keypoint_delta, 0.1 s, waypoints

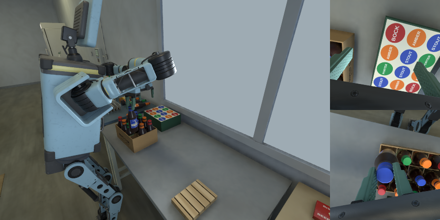R -220 372 852, -8 98 -16, -89 0 46, 29. L -170 452 1228, 2 100 0, 79 -1 61, 110. Base. Camera 1444, -1 42 91, 100 3 0

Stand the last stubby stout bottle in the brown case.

R497512502474499512525499486 L500500500 B500500500
